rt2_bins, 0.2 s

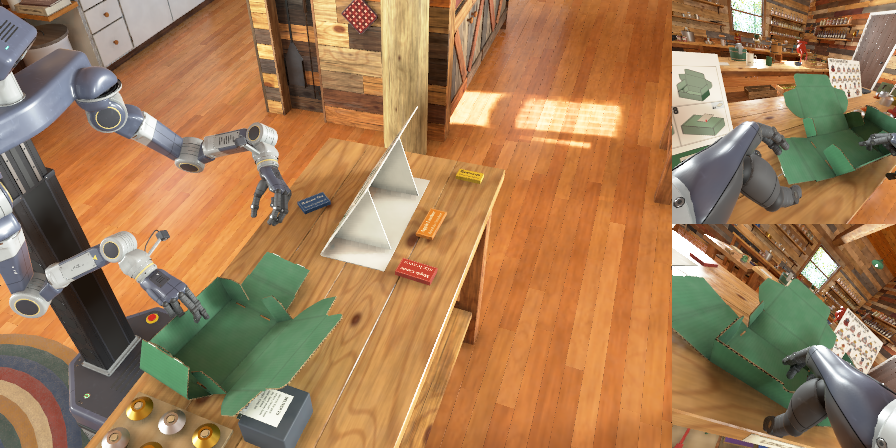R 493 -112 56, 29 -4 -96, 94 -16 29, 73, tips 15 4 125, 23 102 126, 6 83 125, -10 40 66, -22 39 59. L 555 186 148, -10 -70 -71, -97 23 -9, 54, tips 15 -13 124, 24 -81 125, 6 -82 125, -10 -40 66, -22 -39 60. Base. Camera 1314 -792 1169, -36 66 -66, 91 41 -9

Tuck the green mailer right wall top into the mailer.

0 128 128 128 128 128 128 72 128 130 128 128 128 128 128 126 128 128 128 128 128 128 128 139 114 128 109 149 142 112 128 128 128 128 128 128 128 128 128 128 128 128 128 128 128 128 128 128
